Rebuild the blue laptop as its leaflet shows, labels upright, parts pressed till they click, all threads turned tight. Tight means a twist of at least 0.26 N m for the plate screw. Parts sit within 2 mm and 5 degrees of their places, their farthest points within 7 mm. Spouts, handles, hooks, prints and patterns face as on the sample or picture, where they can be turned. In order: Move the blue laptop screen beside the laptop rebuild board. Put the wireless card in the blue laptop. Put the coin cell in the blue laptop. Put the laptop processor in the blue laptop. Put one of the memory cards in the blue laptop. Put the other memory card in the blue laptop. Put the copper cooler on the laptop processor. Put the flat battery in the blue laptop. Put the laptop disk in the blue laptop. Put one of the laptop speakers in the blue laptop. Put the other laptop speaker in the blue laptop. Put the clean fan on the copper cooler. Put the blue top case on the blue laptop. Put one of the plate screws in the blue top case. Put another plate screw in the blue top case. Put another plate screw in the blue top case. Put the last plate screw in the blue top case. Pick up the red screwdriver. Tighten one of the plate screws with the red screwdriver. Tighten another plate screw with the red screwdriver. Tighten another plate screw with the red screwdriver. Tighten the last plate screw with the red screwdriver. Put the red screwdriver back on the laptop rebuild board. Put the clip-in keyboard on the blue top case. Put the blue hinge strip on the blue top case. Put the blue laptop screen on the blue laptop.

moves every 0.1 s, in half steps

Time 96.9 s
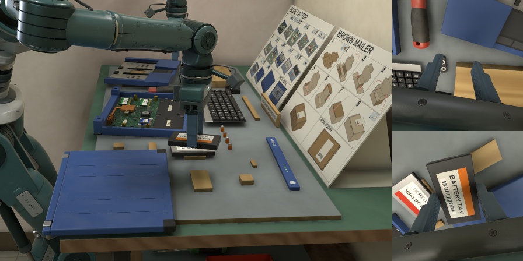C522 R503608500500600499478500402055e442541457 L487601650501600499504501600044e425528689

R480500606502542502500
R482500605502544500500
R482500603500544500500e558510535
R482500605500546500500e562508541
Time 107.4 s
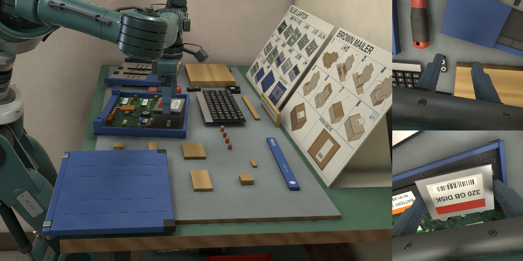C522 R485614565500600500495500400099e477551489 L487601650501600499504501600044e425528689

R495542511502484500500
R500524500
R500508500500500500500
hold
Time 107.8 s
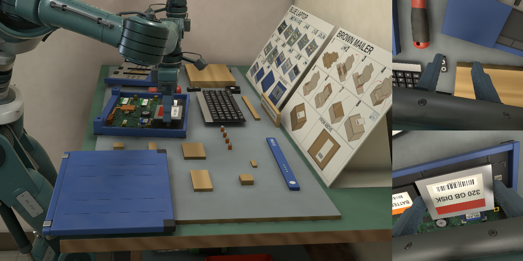C522 R485618565500600501498501400099e477554491 L487601650501600499504501600044e425528689

hold
R500506496
R500514496
R500518496
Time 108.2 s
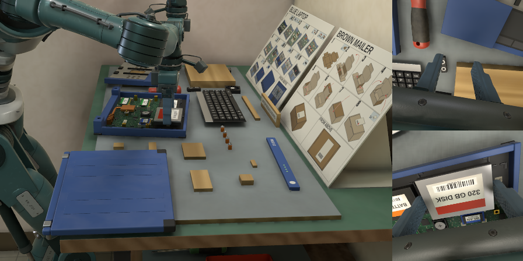C522 R485621565499600501498501400099e477554490 L487601650501600499504501600044e425528689

R500514498
R500508500
hold
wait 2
R500502500
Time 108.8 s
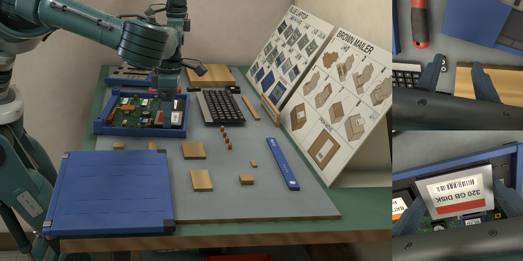C522 R485622565499600501498501400099e477555490 L487601650501600499504501600044e425528689

R500504502
R498504502
R500504500
R500508500
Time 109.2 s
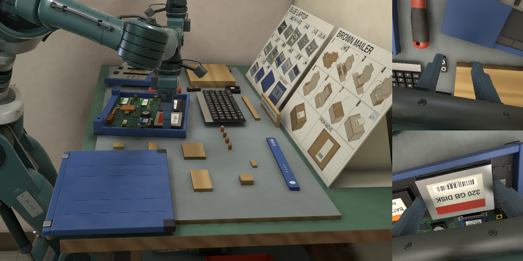C522 R485623565500600501498501400099e477555491 L487601650501600499504501600044e425528689

R500510500
R500514500
R500520500
R500526500500500500500
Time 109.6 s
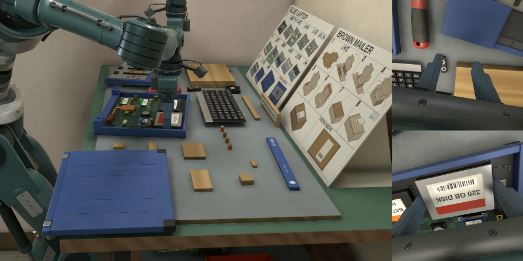C522 R485623565500600500498500400099e477556491 L487601650501600499504501600044e425528689

R500530500
R498532500
hold
hold
R498518500e500502502
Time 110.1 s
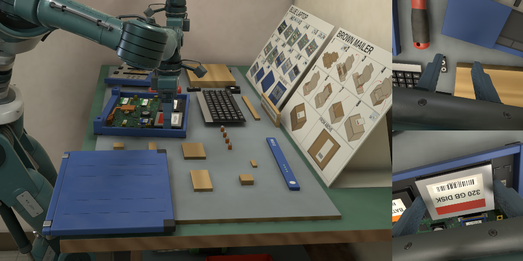C522 R485623565500600500499500400099e477556491 L487601650501600499504501600044e425528689

R498506500e500494498
R498500500
R500496500
hold
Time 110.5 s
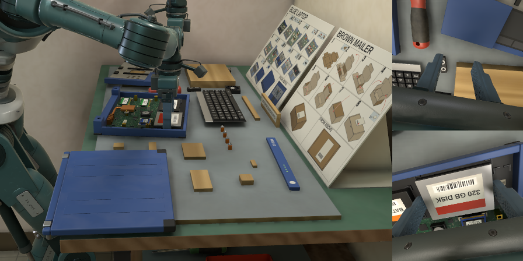C522 R485623565500600500498500400099e477555491 L487601650501600499504501600044e425528689

hold
hold
R500492502
R498484500
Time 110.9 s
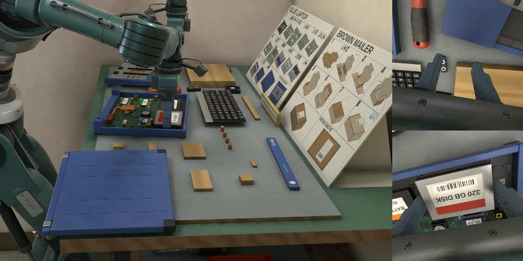C522 R485622565499600500498500400099e477554491 L487601650501600499504501600044e425528689

hold
R500496500
hold
hold
R500504500
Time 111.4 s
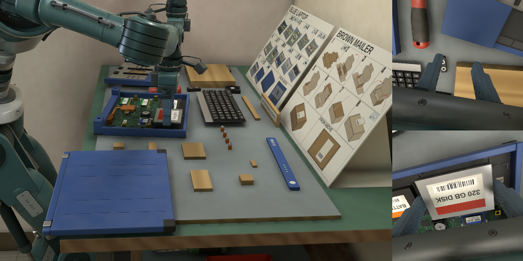C522 R485621565499600500498500400099e477554491 L487601650501600499504501600044e425528689

R500510500
hold
hold
R500500500
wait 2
R500502500
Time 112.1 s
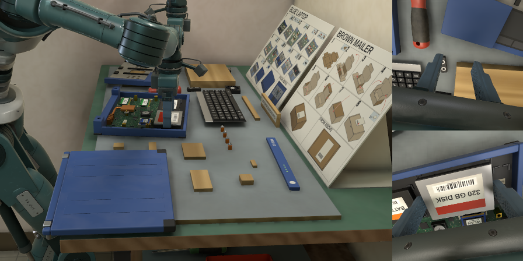C522 R485622565499600500498500400099e477554491 L487601650501600499504501600044e425528689

R500504498
R500504498
R500502500
R500502500
